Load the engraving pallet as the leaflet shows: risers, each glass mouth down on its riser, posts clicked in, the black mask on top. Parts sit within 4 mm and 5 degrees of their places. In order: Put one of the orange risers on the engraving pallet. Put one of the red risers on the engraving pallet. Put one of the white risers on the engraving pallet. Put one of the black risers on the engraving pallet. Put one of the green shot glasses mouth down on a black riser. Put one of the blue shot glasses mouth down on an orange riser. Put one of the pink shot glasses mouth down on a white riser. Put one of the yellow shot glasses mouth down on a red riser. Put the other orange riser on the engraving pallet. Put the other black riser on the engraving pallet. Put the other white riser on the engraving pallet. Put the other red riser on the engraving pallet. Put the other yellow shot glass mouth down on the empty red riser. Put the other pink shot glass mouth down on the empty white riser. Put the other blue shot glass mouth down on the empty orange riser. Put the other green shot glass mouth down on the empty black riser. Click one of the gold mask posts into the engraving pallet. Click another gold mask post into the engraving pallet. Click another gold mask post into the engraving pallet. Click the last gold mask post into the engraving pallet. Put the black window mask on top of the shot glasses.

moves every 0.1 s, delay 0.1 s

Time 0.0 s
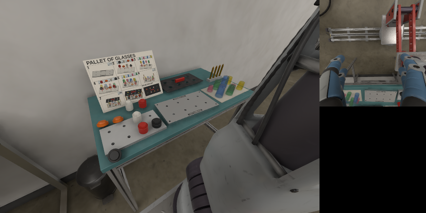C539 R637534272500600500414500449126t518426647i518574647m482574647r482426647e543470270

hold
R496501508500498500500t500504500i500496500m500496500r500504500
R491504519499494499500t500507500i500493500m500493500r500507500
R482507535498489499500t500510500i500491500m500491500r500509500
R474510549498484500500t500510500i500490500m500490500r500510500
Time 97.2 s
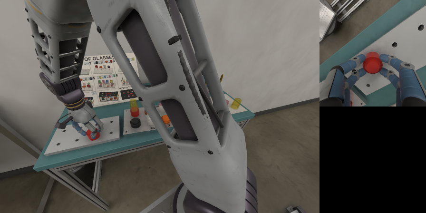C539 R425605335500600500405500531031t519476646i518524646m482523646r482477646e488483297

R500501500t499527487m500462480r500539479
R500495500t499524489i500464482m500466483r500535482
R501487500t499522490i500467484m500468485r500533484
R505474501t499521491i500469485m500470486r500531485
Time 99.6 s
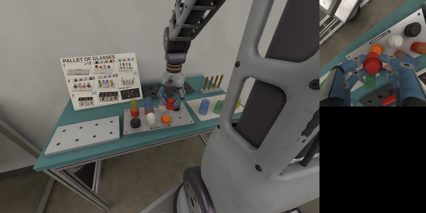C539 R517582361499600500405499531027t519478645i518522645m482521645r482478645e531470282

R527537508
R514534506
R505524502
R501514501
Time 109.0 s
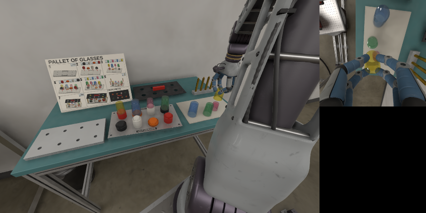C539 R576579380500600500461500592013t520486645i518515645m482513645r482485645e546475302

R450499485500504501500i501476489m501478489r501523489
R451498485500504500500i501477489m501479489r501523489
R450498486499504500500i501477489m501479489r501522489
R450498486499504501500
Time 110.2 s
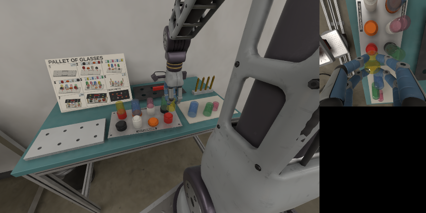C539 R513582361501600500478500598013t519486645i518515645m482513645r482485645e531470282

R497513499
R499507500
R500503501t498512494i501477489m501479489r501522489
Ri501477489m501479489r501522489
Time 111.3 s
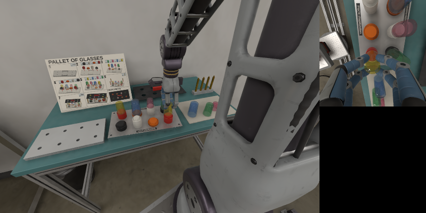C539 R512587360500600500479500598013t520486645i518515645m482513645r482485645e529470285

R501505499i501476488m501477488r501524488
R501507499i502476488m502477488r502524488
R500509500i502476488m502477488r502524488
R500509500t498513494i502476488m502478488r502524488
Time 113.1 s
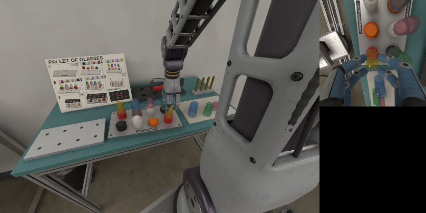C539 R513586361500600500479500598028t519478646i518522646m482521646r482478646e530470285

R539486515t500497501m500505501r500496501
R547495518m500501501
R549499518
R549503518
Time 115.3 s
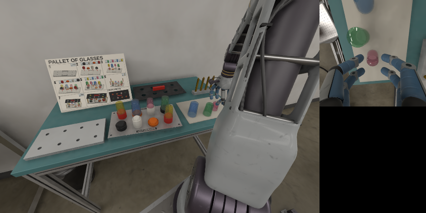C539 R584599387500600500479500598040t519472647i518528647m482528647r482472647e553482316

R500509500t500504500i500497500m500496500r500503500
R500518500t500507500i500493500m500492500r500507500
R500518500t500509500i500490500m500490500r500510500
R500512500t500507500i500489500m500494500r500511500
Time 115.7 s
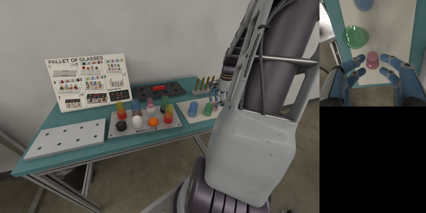C539 R584604387500600500479500598030t519478647i518523647m482523647r482476647e554483318

R500507500t500505500i500495500m500494500r500505500
Rm500498500r500502500
Rt500509497i500488495m500486495r500512495
Rt500516493i500476489m500476489r500523489
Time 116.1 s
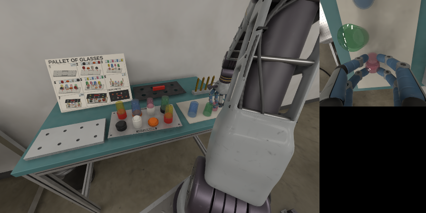C539 R584607387500600500479500598017t519484647i518517647m482516647r482484646e555484320

R500497500i500479490m500479490
R500486500t499514493i500480490m500480490r500520490
R498473499t499513494
R495459498t499512494i500481491m500482491r500519491
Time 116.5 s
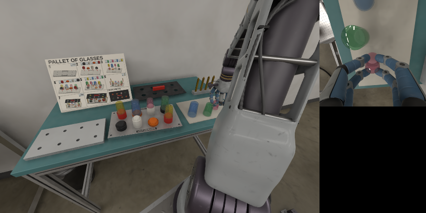C539 R584603387500600500479500598010t519487645i518513645m482512645r482487645e554483318

R490450497t499511495m500483492r500518492
R481450494
R472455492t499512495i500480491m500482491r500519491
R463464488t499514493i500478489m500479489r500522489
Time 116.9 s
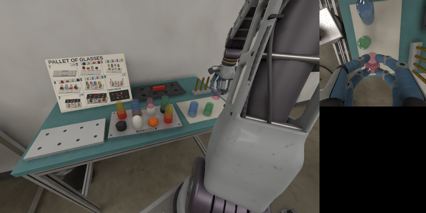C539 R578582385500600500479500598010t519487645i518513645m482512645r482487645e548477308

R455475485t499516492i500475487m500477487r500524487
R450486484i500474487m500476487r500525487
R448494484t499516492i500474486
R448498484i500473486m500475486r500526486
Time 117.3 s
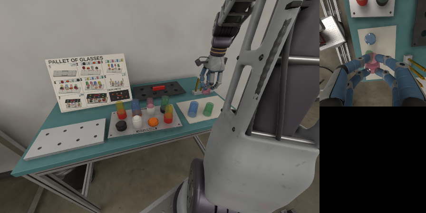C539 R558573379501600500479500598009t519488645i518513645m482512645r482487645e539472295

R447499484
R447500483
R447500483
R447500484
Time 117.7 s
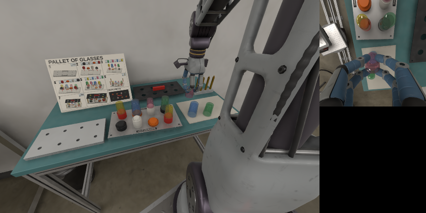C539 R535572371501600500479500598009t520488645i518513645m482511645r482487645e534470286

R447500484
R447499483
R447500483
R447500483
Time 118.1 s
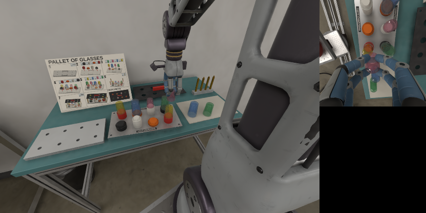C539 R511572364501600500479500598009t520488645i518513645m482511645r482487645e531470280

R447501484
R447503484
R447507484
R450515485
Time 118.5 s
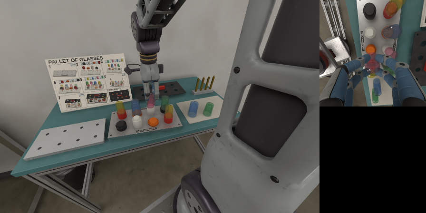C539 R489573356501600500479500598009t520488645i518513645m482511645r482487645e528470280

R456524487
R472528492
R488526497
R497518500
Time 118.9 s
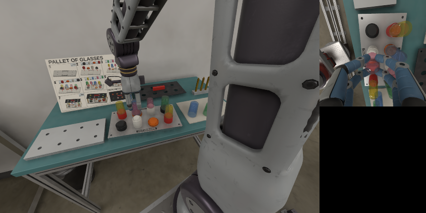C539 R473583352501600500479500598009t520488645i518513645m482511645r482487645e521471286

R499509500
R500504500t498514494i501476488m501478489r501523489
R500502500t498510495i501481491m501484492r501518492
Ri501481491m501484492r501518492
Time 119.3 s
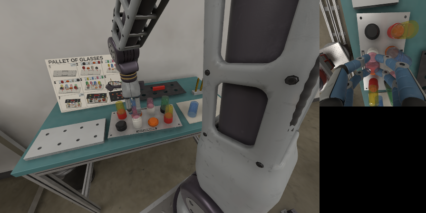C539 R473587351500600500479500598010t519488645i518513645m482511645r482487645e519472288

Ri501482491m501484492r501517492
Rt499512495i501481491m501483492r501519492
Ri501479491m501481491r501520491
R500501501t499513494i501479490m501481490r501521490
R501505501i501479490m501481490r501520490
R502509501t499512495i501480491m501482491r501520491
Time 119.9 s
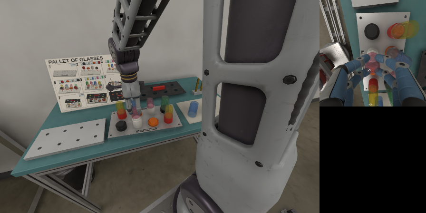C539 R473587352500600500479500598010t519487645i518513645m482511645r482487645e519472288

R501511500i501480491m501482491r501519491
R500510500i501481491m501483491r501519491
R500506500i501481491m501483492r501519492
Rt499511495i501481491m501484492r501518492
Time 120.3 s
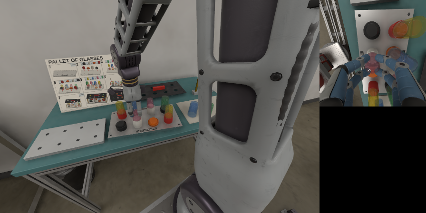C539 R473591352500600500479500598010t519487645i518513645m482511645r482487645e518472290

Rt499513494i501479490m501481491r501521490
Rt499515493i501476488m501479489r501523488
Rt499512494i501481491m501483491r501519491
Rt500504499i500493498m500494498r500507498
R500500500t500499500i500501500m500501500r500499500
hold
R500500501t500499500i500501500m500501500r500499500
R500497500i500501500r500499500
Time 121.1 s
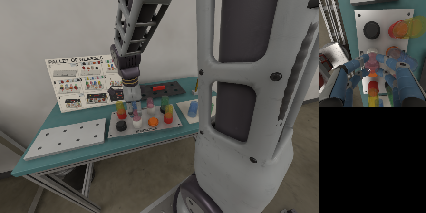C539 R473591352500600500479500598013t520485645i518515645m482513645r482485645e518472290

R501491500t499497500i500503500m500503500r500497500
R508478503t499492500i500508500m500509500r500492500
R517469506t499486500i500513500m500515500r500487500
R532473510t499487501i500513501m500515501r500487501
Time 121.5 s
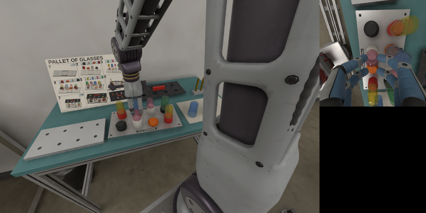C539 R476585353500600500479500598025t519479646i518520646m482519646r482480645e520471288

R545485514t500490501i500511501m500512501r500489501
R551495515
R551500516t500498500
R552504516m500501500
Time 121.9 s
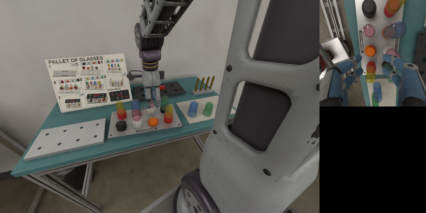C539 R495579359499600500479500598049t519467647i518532647m482533647r482468646e527470283

R553505516
R552506516
R552506517
R552506517
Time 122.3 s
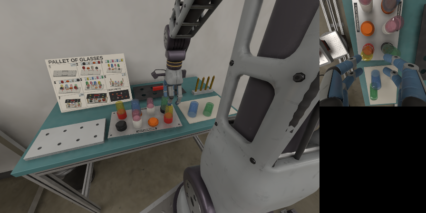C539 R517581366499600500479500598050t518467646i518533647m482533647r482467646e530470285

R552507516
R552509516
R549511516
R536514511
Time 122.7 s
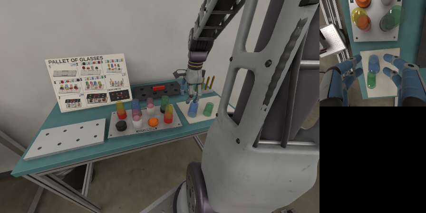C539 R540584373499600500479500598050t518467646i518533647m482533647r482467646e534471291

R521515506
R509512503
R502508502
R500504500
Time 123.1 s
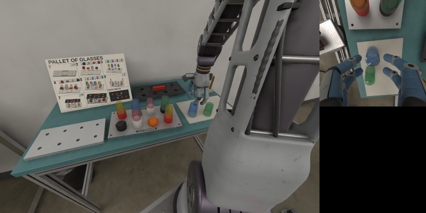C539 R548589375500600500479500598050t518467646i518533647m482533647r482467646e537473298

R500502500
hold
hold
hold
R500509500t500503500i500497500m500497500r500503500
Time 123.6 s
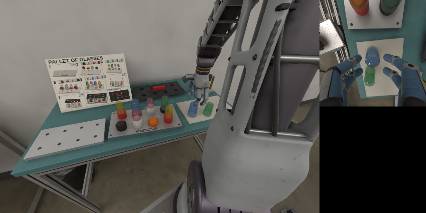C539 R548590375500600500479500598050t518467646i518533647m482533647r482467646e537473298

R500518499t500507500i500493500m500493500r500507500
R500518499t500510500i500490500m500490500r500510500
R500512500t500510500i500489500m500489500r500511500
R500507500t500508498i500487497m500488497r500512497
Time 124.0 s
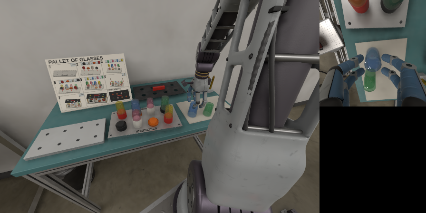C539 R548596375500600500479500598037t518474647i518527647m482527647r482473646e538474302

Rt500501500i500499500m500499500r500501500
R500500500t500503499i500495499m500496499r500504499
Rt500516494i500478491m500478492r500522492
R500498500t500527488i500462480m500463481r500537481
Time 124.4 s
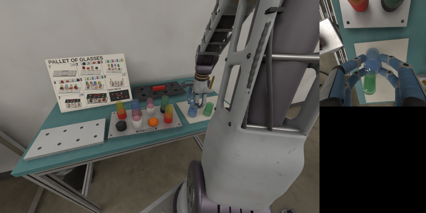C539 R548597375500600500479500598027t519479646i518521646m482521646r482479646e538474303

R500487500t500528486i500461477m500462478r500538478
R499473500t499524489i500466482m500467482r500534482
R491460497t499519491i500470486m500472486r500529486
R481454494t499517494i500474489m500475489r500525489
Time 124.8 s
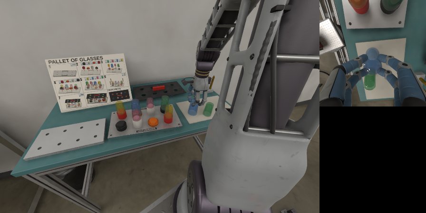C539 R548592375500600500479500598021t519482645i518519645m482518645r482482645e537473299

R471457489t499515494i500476490m500478490r500523490
R463463487t499514495i500478491m500479491r500521491
R457468485t499513495i500480492m500481492r500519492
R455471485t499512496i500481493m500483493r500518493
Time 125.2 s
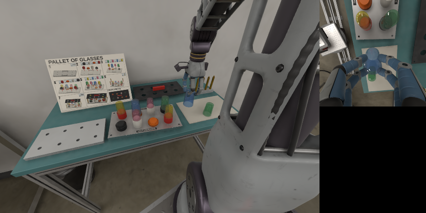C539 R536574371500600500479500598022t519481646i518519646m482518646r482481645e533470285

R454474484t499511496i500482494m500484494r500517494
R452477484i500483494m500485494r500516494
R450484483t499510496i500484494r500515494
R450493483i500485494m500487495r500514495
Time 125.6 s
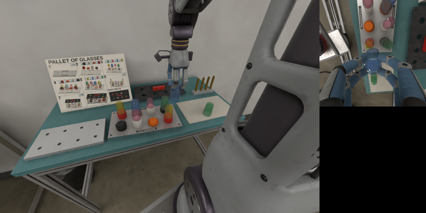C539 R516562364501600501479500598023t519481646i518519646m482518646r482481646e532469275

R455512485t500509496
R462530487
R474544491t500511496i500483494m500485494r500516494
R485550495t499514495i500479492m500481492r500520492
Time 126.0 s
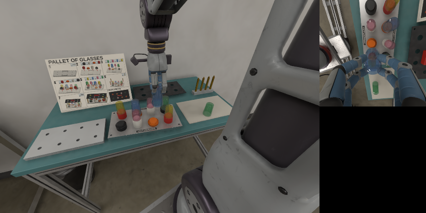C539 R497566357501600500479500598023t519481646i518519646m482518646r482481646e530469276

R493544498t499515494i500477491m500479491r500522491
R498531499
R500518500t499514495i500479491m500480492r500521491
R500509500r501520492
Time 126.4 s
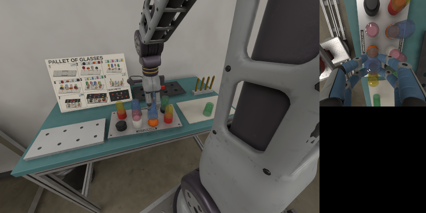C539 R493584356500600500479500598022t519481646i518519646m482518645r482481646e526470284

R500503500t499513495i501480492m501481493
R500501500
Ri501481492m501482493r501519492
Rt499512495i501481493m501483493r501518493
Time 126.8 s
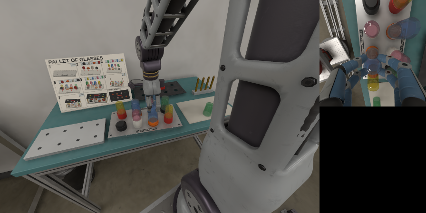C539 R493587356500600500479500598022t519481646i518519646m482518646r482481646e526470285

Ri501482493
Rt500512496i501482493m501483494
R500501500
R500505500
R501508500
R501509499t499511496i501483494m501484494r501517494
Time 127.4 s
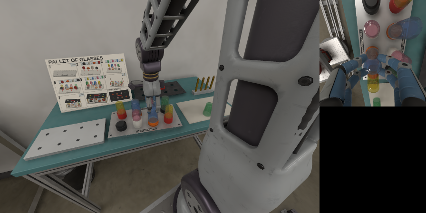C539 R493588356500600500479500598022t519481646i518519646m482518646r482481646e525471286

R500508499t499510496i501484494m501485494r501516494
R500505500m501486495r501515495
Ri501485495m501487495r501515495
Rm501486495r501515495
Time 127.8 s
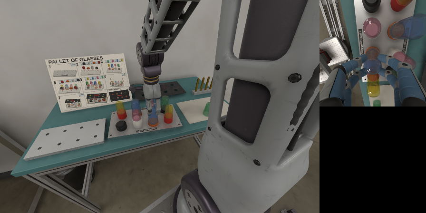C539 R493591355500600500479500598023t519481646i518519646m482518646r482481646e525471287

R500501500i501484494m501485494r501516494
Rt499508497i501487496m501489496r501512496
Rt500503499i500496499m500496499r500504499
R500500500t500499500i500501500m500501500r500499500
hold
R500500500t500499500r500499500
R500498500t500499500i500501500m500501500
R500494500t500497500i500503500m500503500r500497500
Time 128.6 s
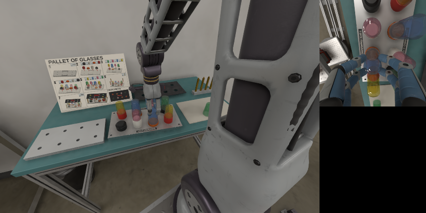C539 R493591356500600500479500598027t519479646i518521646m482520646r482479646e525471287

R502480500t500493500i500508500m500508500r500493500
R506469502t499491500i500510500m500511500r500490500
R522473506i500507500m500508500r500493500
R539487511
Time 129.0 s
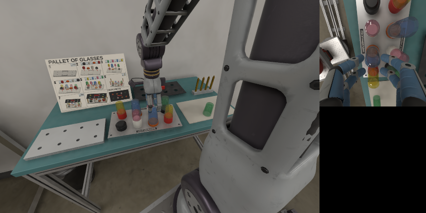C539 R494583356500600500479500598041t519472646i518528646m482527646r482473646e527470283

R548497513
R549504513
R550506513
R550507514
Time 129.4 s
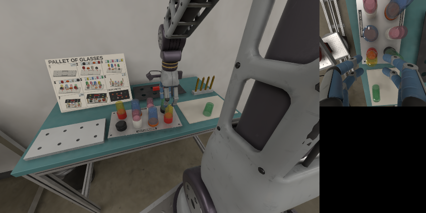C539 R513580361499600500479500598047t518469646i518531646m482531646r482469646e530470281

R551506514
R551506514
R550507514
R550507514
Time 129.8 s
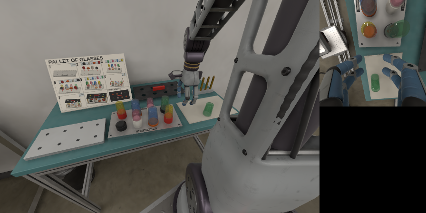C539 R534583367499600500479500598047t518469646i518531646m482531646r482469646e533470286

R551506514
R550507513
R549509513
R545511512
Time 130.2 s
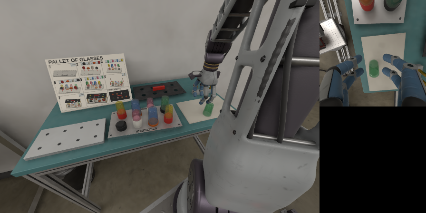C539 R556586373499600500479500598047t518469646i518531646m482531646r482469646e539472295

R530514508
R514516504
R504512502
R501507500
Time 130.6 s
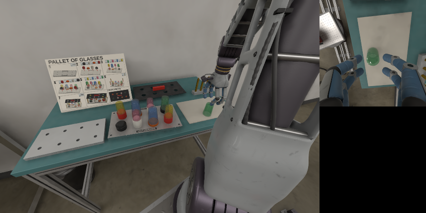C539 R570591376499600500479500598047t518469646i518531646m482531646r482469646e545475303

R500503500
hold
hold
hold
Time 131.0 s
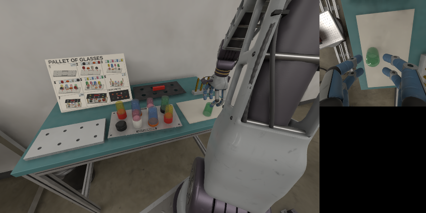C539 R570593376500600500479500598047t518469646i518531646m482531646r482469646e545475304

R499510500t500503500i500497500m500497500r500503500
R499519500t500506500i500493500m500494500r500506500
R500518500t500509500i500490500m500491500r500509500
R500512500t500510500i500489500m500489500r500511500
